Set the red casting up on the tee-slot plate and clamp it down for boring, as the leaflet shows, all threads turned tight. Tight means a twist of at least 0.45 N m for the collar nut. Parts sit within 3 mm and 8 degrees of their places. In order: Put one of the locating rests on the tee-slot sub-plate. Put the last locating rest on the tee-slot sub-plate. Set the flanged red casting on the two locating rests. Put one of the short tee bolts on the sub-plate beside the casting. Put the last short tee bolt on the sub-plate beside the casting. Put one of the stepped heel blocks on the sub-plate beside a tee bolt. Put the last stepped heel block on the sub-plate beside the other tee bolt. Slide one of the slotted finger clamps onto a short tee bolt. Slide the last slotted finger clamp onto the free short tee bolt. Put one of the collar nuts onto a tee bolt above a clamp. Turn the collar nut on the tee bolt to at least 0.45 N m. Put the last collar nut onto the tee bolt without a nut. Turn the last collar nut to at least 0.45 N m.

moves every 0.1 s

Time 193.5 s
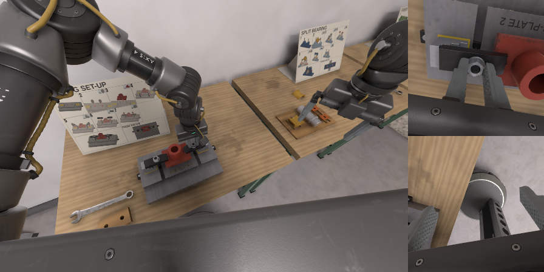C556 R585585315500600500584500445110e637500283 L490635330501600499406500467027e444523321

hold
hold
L501500500500496500500
L501500500500478501500
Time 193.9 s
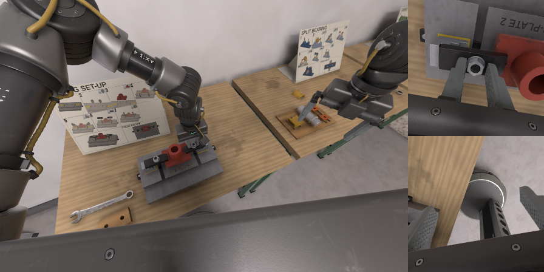C556 R585585315500600500584500445110e637500283 L490635330500600499408500462026e444523321

L500500500500457501500
L499500500500446500500
L499500500500444500500
L499500500500444500500
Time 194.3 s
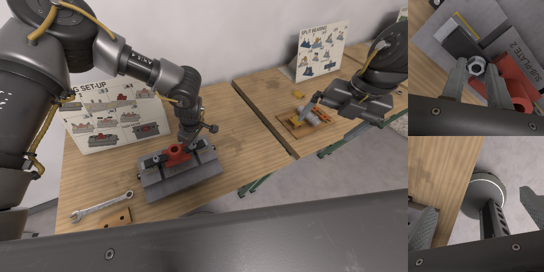C556 R585585315500600500584500445110e637500283 L490635330500600499458499409026e441528322

L500500499500443501500
L501500500500443501500
L501500500500444500500
L500500500500444500500e494511502
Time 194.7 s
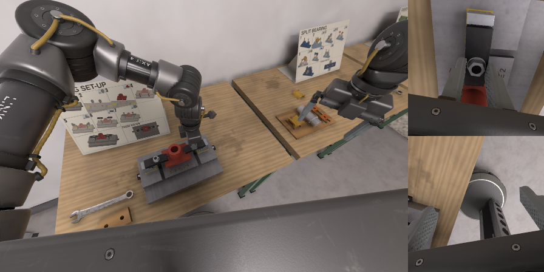C556 R585585315500600500584500445110e637500283 L490635330500600499537499407026e437533323

L499500500500444501500
L499500500500443501500
L500501499500444500500
L500500500500444500500
